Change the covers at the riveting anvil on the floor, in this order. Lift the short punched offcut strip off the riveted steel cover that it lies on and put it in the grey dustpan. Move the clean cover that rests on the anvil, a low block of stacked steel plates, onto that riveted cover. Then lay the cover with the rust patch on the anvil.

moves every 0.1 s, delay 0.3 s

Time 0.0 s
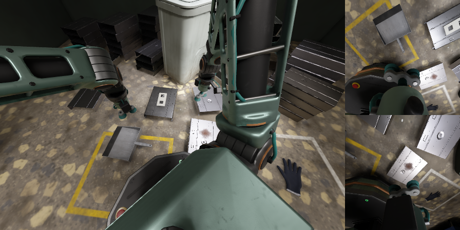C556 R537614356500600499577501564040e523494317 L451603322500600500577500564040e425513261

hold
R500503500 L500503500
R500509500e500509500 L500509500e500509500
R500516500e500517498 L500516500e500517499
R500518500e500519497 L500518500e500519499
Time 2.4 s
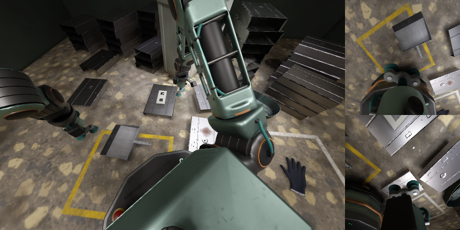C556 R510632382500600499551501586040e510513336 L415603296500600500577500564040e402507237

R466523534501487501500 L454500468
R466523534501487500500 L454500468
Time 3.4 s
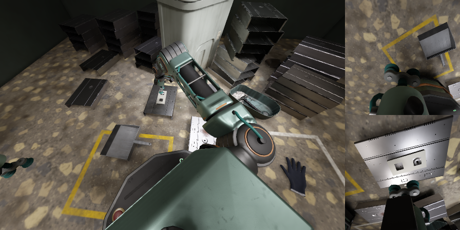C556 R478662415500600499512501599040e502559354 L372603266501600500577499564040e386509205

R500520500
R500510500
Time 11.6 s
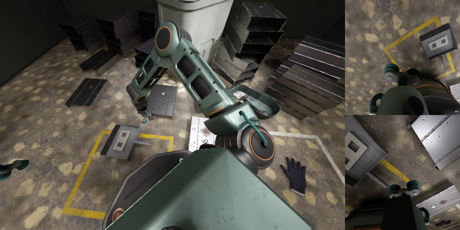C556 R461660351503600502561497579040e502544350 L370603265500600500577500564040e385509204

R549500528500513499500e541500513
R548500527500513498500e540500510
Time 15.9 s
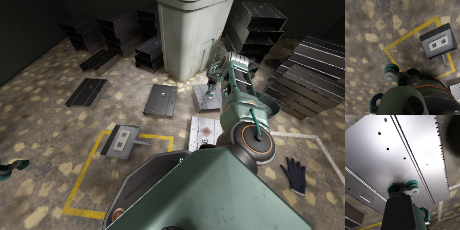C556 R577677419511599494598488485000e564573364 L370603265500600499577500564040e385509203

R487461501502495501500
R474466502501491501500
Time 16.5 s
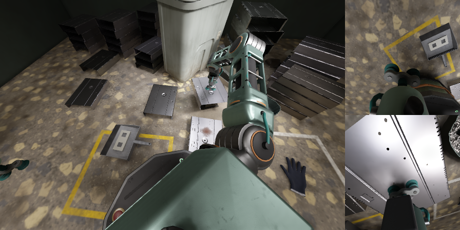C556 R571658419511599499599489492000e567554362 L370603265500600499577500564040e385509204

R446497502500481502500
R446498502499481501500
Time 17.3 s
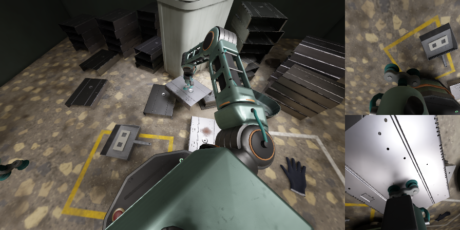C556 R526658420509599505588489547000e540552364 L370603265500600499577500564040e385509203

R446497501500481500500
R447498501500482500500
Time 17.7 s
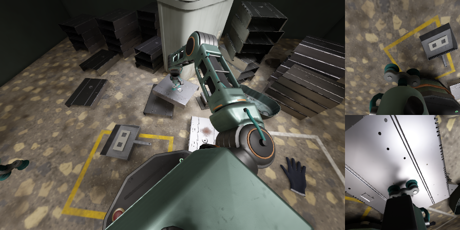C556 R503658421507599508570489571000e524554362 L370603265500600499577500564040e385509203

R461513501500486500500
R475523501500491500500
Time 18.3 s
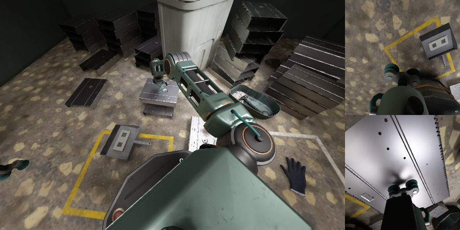C556 R475665421505599510541489591000e504570356 L371603265500600499577500564040e385509203

hold
hold
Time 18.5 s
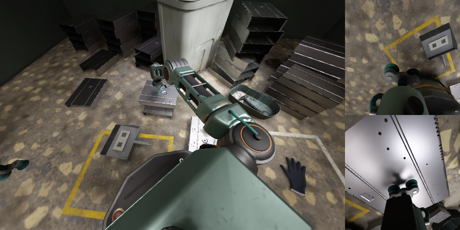C556 R474670421504599510540489591000e504575356 L371603265500600499577500564040e385509203

R500497500499500500500
hold
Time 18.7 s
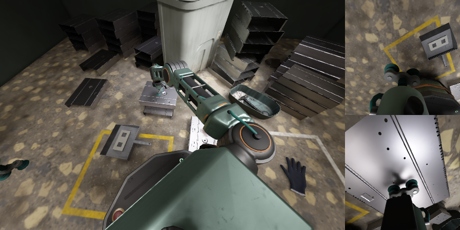C556 R474671421504599510540489591000e503577355 L371603265500600499577500564040e385509203

R500500500
R500506500
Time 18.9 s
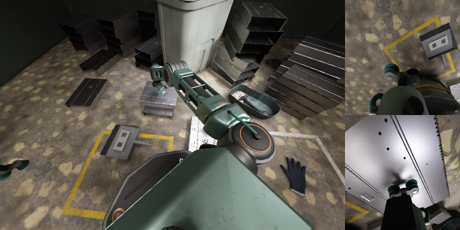C556 R474671421504599510540489591000e503577356 L371603265500600499577500564040e385509203

R500510500
R500511499
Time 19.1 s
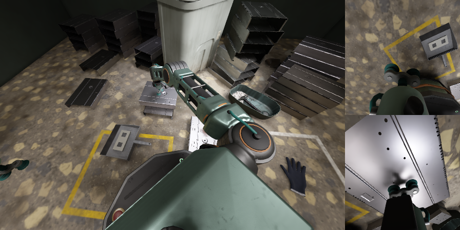C556 R474671421504599510540489591000e503577355 L371603265500600499577500564040e385509203

R500508500
R500506500
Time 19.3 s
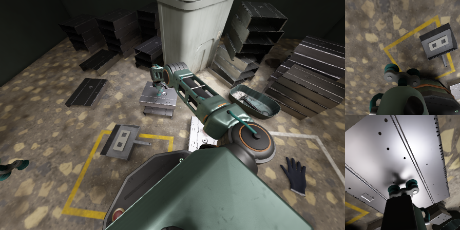C556 R474673421504599510540489591000e503579355 L370603265500600499577500564040e385509203

R500502500
hold
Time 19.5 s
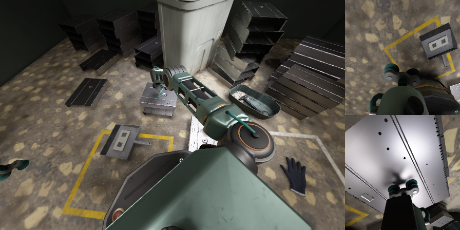C556 R474676421504599510540489591000e503583355 L371603265500600499577500564040e385509203

R500504500500500500530
hold
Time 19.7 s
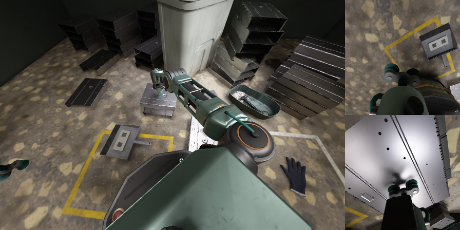C556 R474678421504599509540490591000e503585354 L370603265500600500577500564040e385509204

hold
hold
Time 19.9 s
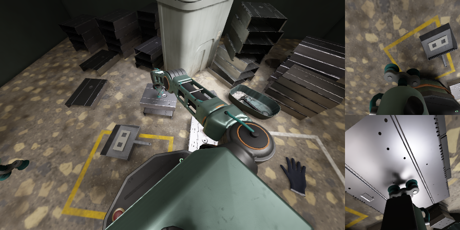C556 R474678422504599510540490591000e503585355 L370603265500600500577500564040e385509204

hold
hold
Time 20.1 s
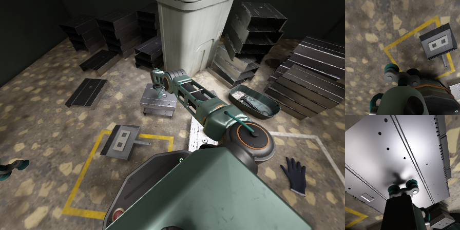C556 R474678422504599510540490591000e503586355 L370603265500600500577500564040e385509204

hold
hold
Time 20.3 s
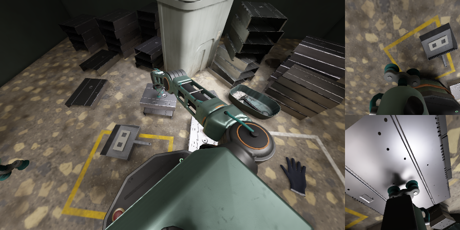C556 R474678422504599509540490591040e503586354 L370603265500600500577500564040e385509204

R501492500
R501482499
R502471499
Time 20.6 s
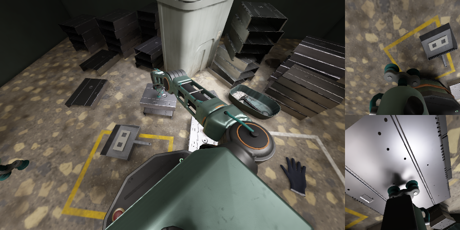C556 R474678422504599509540490591040e503586354 L370603265500600500577500564040e385509204

R506466496500502500500
R515467487499507500500
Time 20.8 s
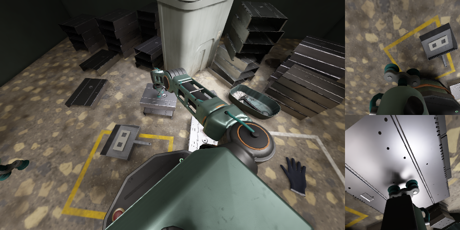C556 R474676421504599509540490591040e503585354 L370603265500600499577500564040e385509203

R526472476499512500500e525445507
R534484468499515501500e533453508
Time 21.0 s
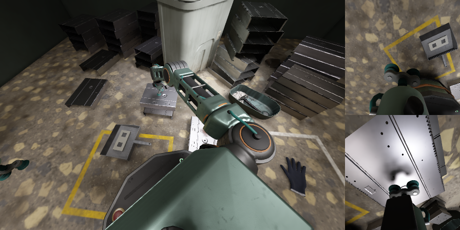C556 R474670421504599510540489591040e504577356 L370603265500600499577500564040e385509204

R537495464498516501500
R539501462498517501500
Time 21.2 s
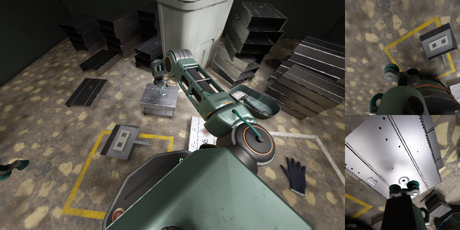C556 R478663417505599509546490588040e506566357 L371603265500600499577500564040e385509204

R539501462498517501500
R540501462498518500500
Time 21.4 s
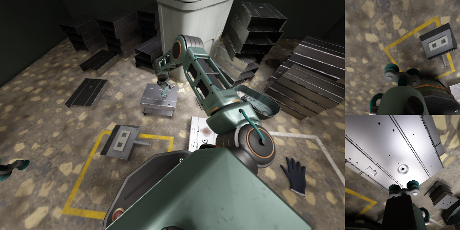C556 R486660410505600509556490582040e513555359 L370603265500600500577500564040e385509204

R540501462498518500500
R540501462498517501500
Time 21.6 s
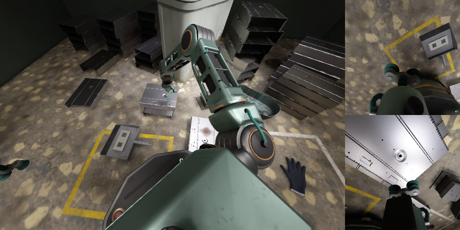C556 R494660402505600507566492575040e521548360 L370603265500600500577500564040e385509204

R539501462498517501500e544492500
R539501462498517501500
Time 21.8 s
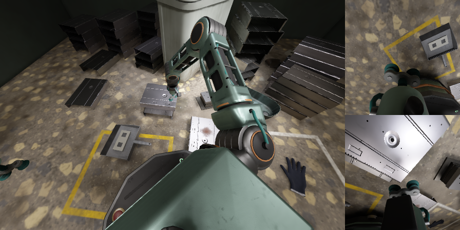C556 R503660394505600506575492566040e529544360 L370603265500600500577500564040e385509204

R539500463499517501500
R539500463499518501500
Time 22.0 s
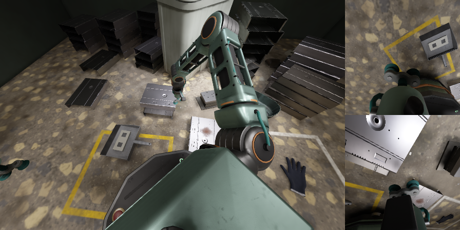C556 R511660386505600504583494556040e538541361 L370603265500600500577500564040e385509204

R539501462499518501500
R539501462499517501500
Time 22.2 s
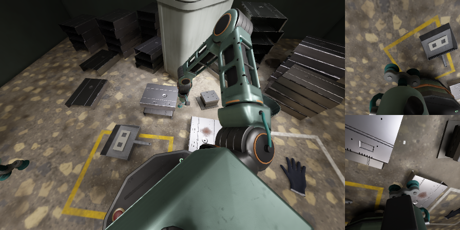C556 R520660378504600503589495545040e548540360 L370603265500600500577500564040e385509204

R539500463499517501500
R539500463499517501500e549504484
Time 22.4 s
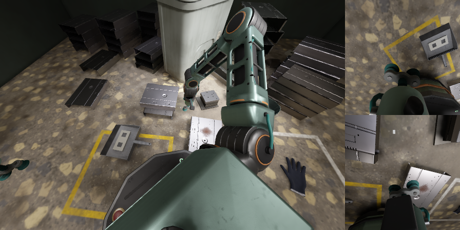C556 R528660370504600502594496533040e557539359 L370603265500600500577500564040e385509204

R539501463499516501500
R537504462500516501500
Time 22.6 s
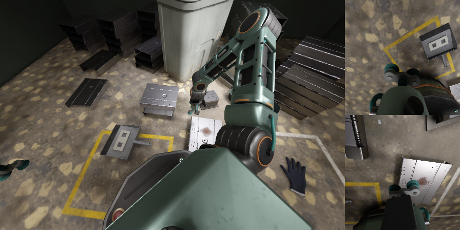C556 R537660362503600501598497521040e567539357 L370603265500600500577500564040e385509204

R535509463500516501500
R529522467499513501500
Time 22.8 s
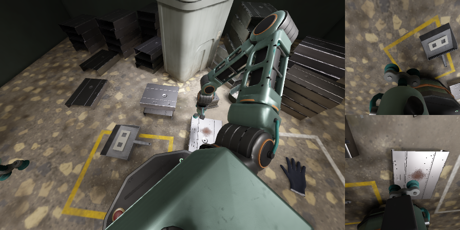C556 R545660354502600500600498508040e578540354 L370604265500600500577500564040e385510204

R521534472500510500500e525537495
R512538480500506499500
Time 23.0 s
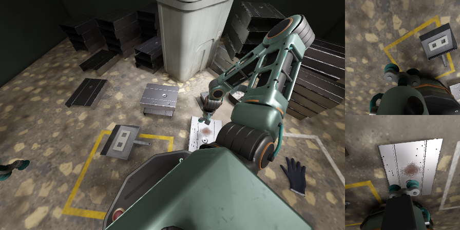C556 R553661346500600501600500496040e587541349 L370604265500600500577500564040e385510204

R505535487
R501528492500501500500
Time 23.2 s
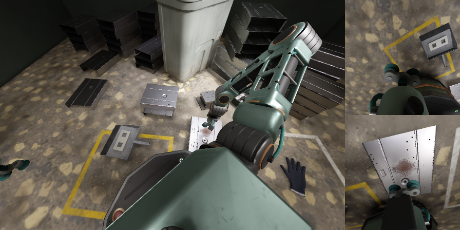C556 R559667339500600500599500487040e593544347 L370604265500600500577500564040e385510204

R499520496
R500510498500500500500
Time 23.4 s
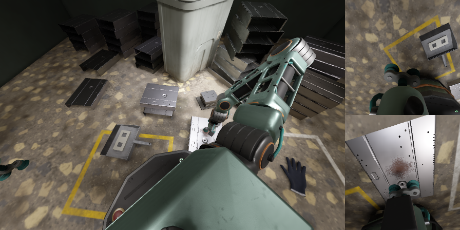C556 R561675336500600500599500483040e599554346 L370603265500600500577500564040e385509204

R500503499
hold
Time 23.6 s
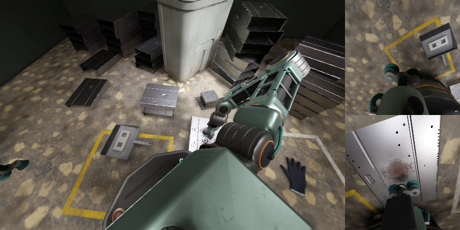C556 R561681334500600500598500482040e603563345 L370603265500600500577500564040e385509204

hold
R497506502500500500460
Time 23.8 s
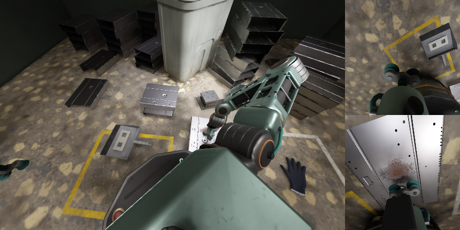C556 R561682334500600500598500483040e605567343 L370603265500600500577500564040e385509204

R494512504
R496516502
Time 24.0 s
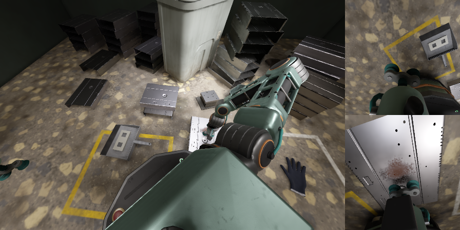C556 R561682334500600500598500483040e605567343 L370603265500600500577500564040e385509204

R499515500e517538475
R500513500e507524486
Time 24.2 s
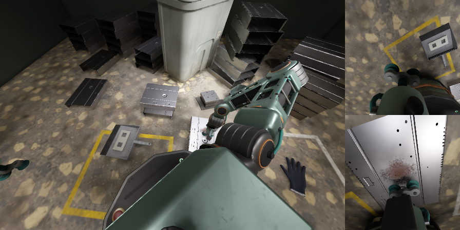C556 R560684335500600500598500483040e606570342 L371603265500600500577500564040e385509204

R500509500e503515492
Re503511493
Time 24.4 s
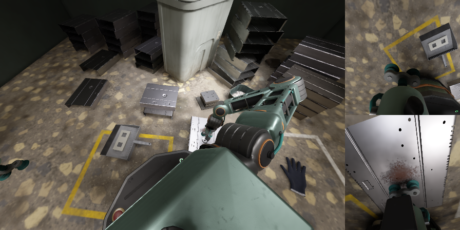C556 R559687335500600500598500483000e612581335 L370603265500600500577500564040e385509204

R500506500
hold
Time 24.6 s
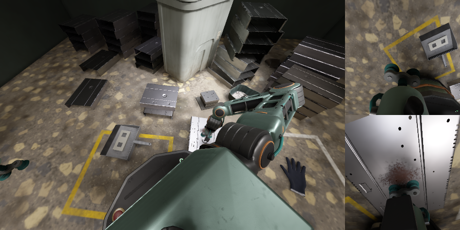C556 R559689335500600500599500483000e614586332 L371603265500600500577500564040e385509204

hold
R500500500
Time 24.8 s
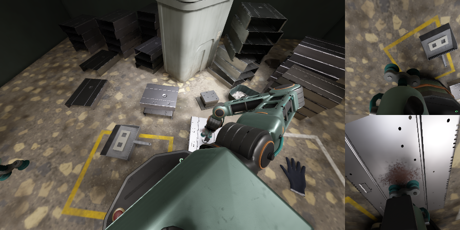C556 R559689335500600500599500483000e614587331 L371604265500600500577500564040e385510204

R500494500
R500484501
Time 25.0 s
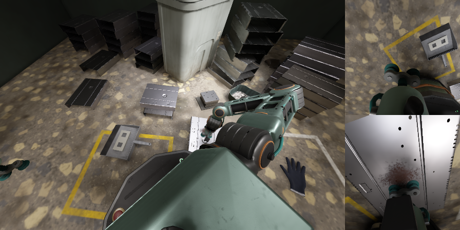C556 R559689335500600500598500483000e614587331 L371604265500600500577500564040e385510204

R498474502e470441538
R497468502e462429540
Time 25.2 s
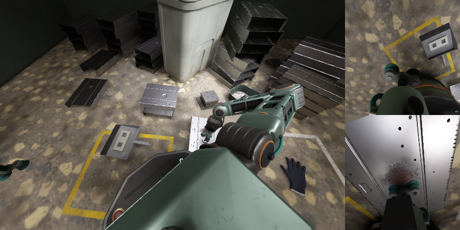C556 R559689335500600500598500483000e614586331 L370603265500600499577500564040e385509203

R499461504
R502456509
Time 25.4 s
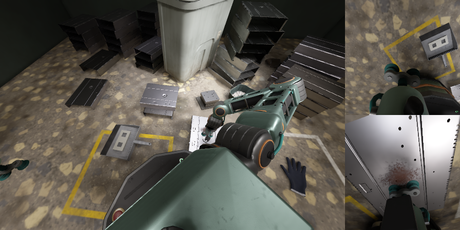C556 R560685335501600501598499482000e612581334 L370603265500600499577500564040e385509203

R504454515500498501500
R506457526e468436497
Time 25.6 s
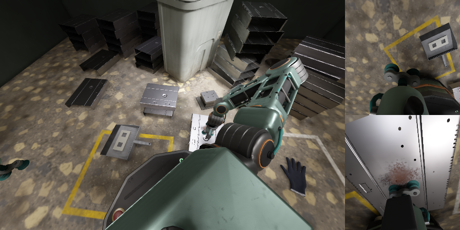C556 R559679335501600500598499482000e605568343 L370603265500600499577500564040e385509204

R508462537501497501500e467445494
R510474547501495501500e478466494
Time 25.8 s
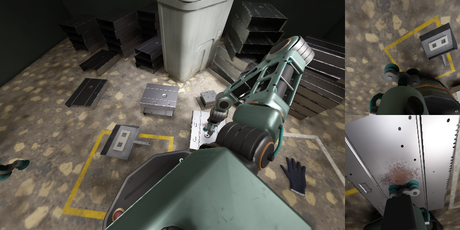C556 R560670337501600500598499482000e597553347 L371603265500600499577500564040e385509204

R512486552501495501500
R512496554501495501500
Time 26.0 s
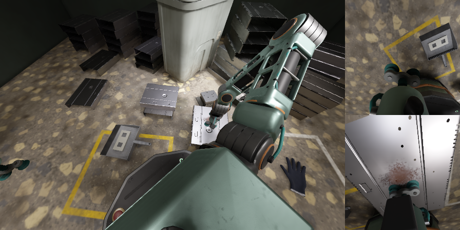C556 R561661344501600499599499484000e591539346 L370603265500600499577500564040e385509204

R512499555501495501500
R512500554501495501500
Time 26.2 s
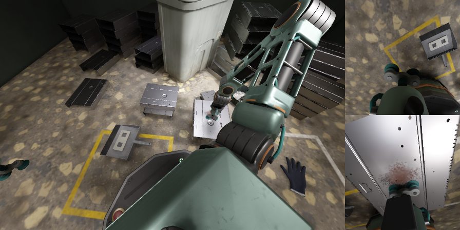C556 R563657354500600499599499488000e585531345 L371603265500600500577500564040e385509204

R513499555501495501500
R512499555502495500500
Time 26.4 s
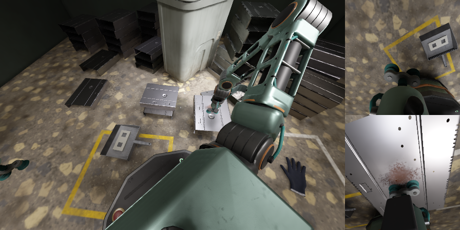C556 R566657366501600499600499492000e584531346 L370603265500600500577500564040e385509204

R512500554502496500500
R512500553501496501500
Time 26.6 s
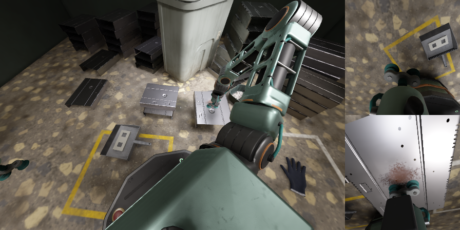C556 R568658378500600499600500496000e582533348 L370603265500600500577500564040e385509203

R511499552501495501500
R510498547501495501500
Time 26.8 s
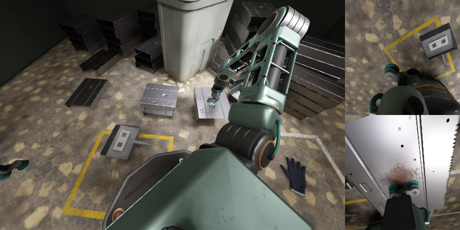C556 R571658390501600499600499500000e580536351 L370603265500600500577500564040e385509203

R508498540502496501500
R507498531502498501500
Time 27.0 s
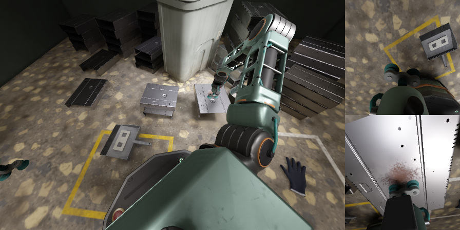C556 R573659401501600499600499504000e576541355 L370603265500600499577500564040e385509203

R505498522501498501500
R502497511
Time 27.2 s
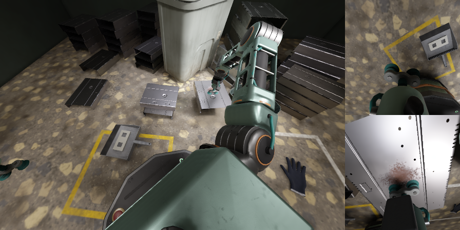C556 R576660410501600499600500507000e573546358 L370603265500600499577500564040e385509203

R501497504
hold
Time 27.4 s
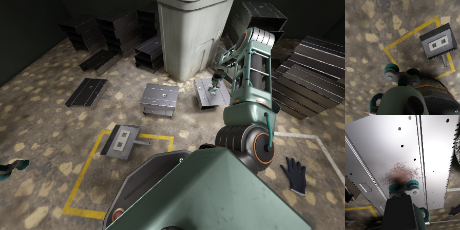C556 R577660417500600500600500509000e571551360 L370603265500600499577500564040e385509203

hold
R500504500
